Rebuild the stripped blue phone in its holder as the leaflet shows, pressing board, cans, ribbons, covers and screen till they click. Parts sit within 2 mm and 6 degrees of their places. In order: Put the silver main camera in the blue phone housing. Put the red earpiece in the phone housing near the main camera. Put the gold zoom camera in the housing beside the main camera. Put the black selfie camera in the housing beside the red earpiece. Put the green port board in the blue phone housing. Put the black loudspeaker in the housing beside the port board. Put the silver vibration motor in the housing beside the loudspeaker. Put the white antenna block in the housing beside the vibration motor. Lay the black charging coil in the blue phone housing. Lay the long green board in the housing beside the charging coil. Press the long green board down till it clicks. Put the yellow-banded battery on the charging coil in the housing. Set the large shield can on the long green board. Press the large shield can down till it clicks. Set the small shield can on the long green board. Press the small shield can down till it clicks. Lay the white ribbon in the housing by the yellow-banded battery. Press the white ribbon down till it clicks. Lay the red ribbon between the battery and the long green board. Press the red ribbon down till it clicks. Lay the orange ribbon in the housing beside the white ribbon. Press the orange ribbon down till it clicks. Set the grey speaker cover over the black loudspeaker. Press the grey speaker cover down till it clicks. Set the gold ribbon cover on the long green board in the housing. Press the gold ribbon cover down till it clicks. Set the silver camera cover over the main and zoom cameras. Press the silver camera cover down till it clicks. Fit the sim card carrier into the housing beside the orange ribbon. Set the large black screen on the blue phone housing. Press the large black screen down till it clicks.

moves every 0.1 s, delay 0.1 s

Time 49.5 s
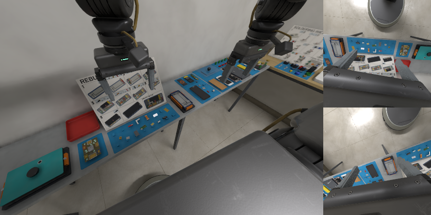C548 R569566347500600500408500461110e611486300 L474559319500600500408500462110e434472265

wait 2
R502500500
R505501500500499501500
R508502500501498503500
R512503499501496504500
R515505499501495504500e517511489
R517507499501494505500e518513488
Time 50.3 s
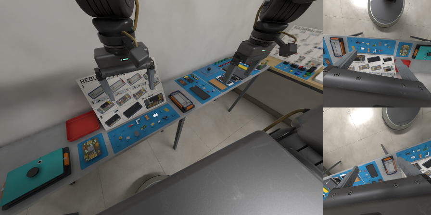C548 R573567347496600501409497458110e617490297 L474559319500600500408500462110e434472265

R517509498502494506500e522517487
R518512498502492507500e526523488
R518516497502490507500e526527489
R517520497503488508500e527532489
R513523497503486509500
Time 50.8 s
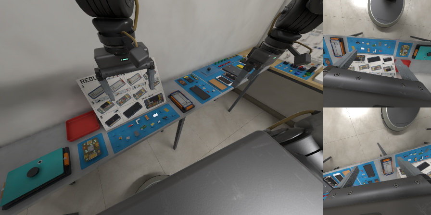C548 R581573346485599503417488446110e629502291 L474559319500600500408500462110e434472265

R510526497504484510500
R505529497504481510500e524543497
R500532498505479510500e521547502
R493534499505476510500e518549507
R486535500506474510500e513549512
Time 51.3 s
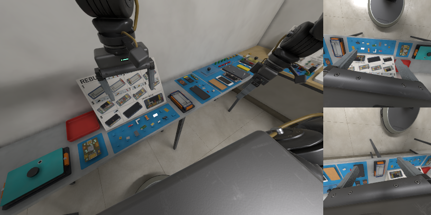C548 R584587345467594502440481422110e640524290 L474560319500600500408500462110e434472265

R479535500507471510500e509550517
R473534501509469509500e504548522
R469531502510467509500e498544527
R464528502511465508500e494539532
R461524502512464507500e488534537
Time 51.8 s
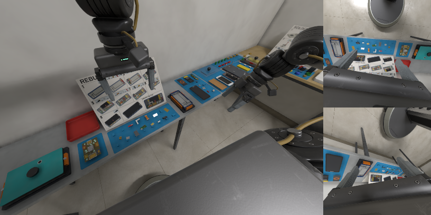C548 R573603346453588494490488401110e641546301 L474559319500600500408500462110e434472265

R460521503514463506500e483527539
R460517503515461505500e479520540 Le499500500
R462514503515461503500e476513541
R464510504516460502500e473505542
R467508505517460500500e471497541
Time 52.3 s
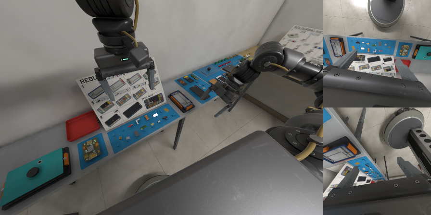C548 R554613347453587483551511415110e631555321 L474559319500600500408500462110e433472265

R473505505516461499500e471490537
R478501506516463497500e471485534
R483499507515465496500e471480529
R488497509515467495500e472478525
R492496511514468494500e474473521
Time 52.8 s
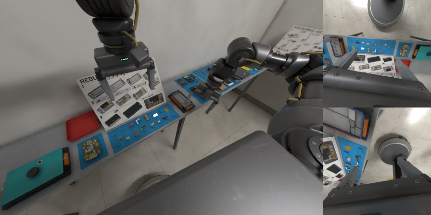C548 R542614351469593482591524468110e617547337 L474559319500600500408500462110e434472265

R496494511513471493500e475472517
R499494512512473492500e475472514
R502491512510476492500e479473510
R503491512509479493500e480474507
R505491511508482493500e484476504
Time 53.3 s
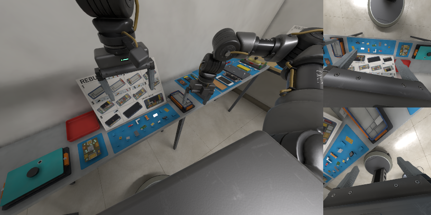C548 R541611356488599490598514517110e606534343 L474560319500600500408500462110e434472265

R505491510507485493500e488477502
R505492508506488494500e489481501
R504493507504491495500e492487501
R503495505503493496500e494491501
R502497503502496498500e496493500
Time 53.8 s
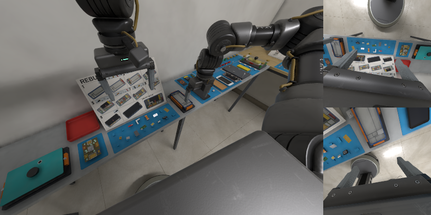C548 R544607361499600499592502539110e601526344 L474559319500600500408500462110e434472265

R501499501
hold
R500500500500500500500
hold
hold
B500500499
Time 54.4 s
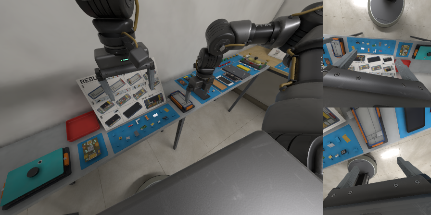C548 R544607361500600500591500541110e601525344 L474560319500600500408500462110e434472265

B500500494
B500500486
B500500477
R502500499 B500500469
B500500462
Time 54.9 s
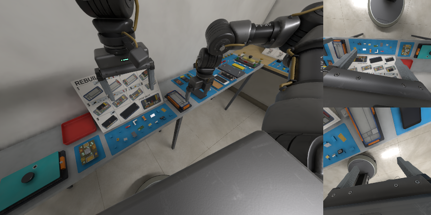C548 R544607361500600500591500541110e601525344 L474560319500600500408500462110e434472265

B500500454
B500500447
L501500500 B500500440
R501500500 B500500435
B500500430
